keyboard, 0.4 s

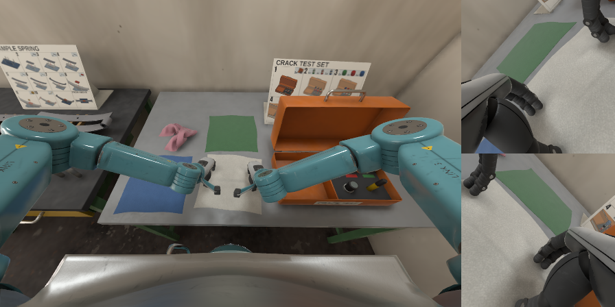R 85 563 274, 0 100 2, -2 -2 100, 59, tips 14 10 124, 21 84 125, 4 84 125. L -86 564 291, 0 100 2, -18 2 -98, 60, tips 15 -9 124, 21 -84 125, 4 -84 125. Base. Head 0 54. Camera 1399, 0 81 58, 100 0 0

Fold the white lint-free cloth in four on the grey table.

R> x54 thumb 2 36 -8 index -1 -24 -4 middle 0 -15 -2 L> a1 x43 thumb 2 -31 -6 index 0 20 -3 middle 1 10 -2
